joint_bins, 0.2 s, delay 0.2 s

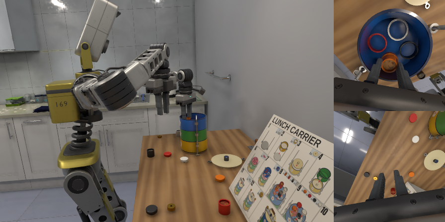R joints 112 73 -85 128 -69 106 115, 310 -280 277, 0 0 -100, 84 54 0, 22. L joints 86 8 -82 74 84 -96 13, 484 -12 164, 0 0 -100, -80 -60 0, 34. Torso joints 454. Base. Camera 138 -1103 481, 21 95 -24, 97 -23 -6

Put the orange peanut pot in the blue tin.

128 128 128 128 128 128 128 50 128 128 128 128 128 128 128 57 128 128 128 128
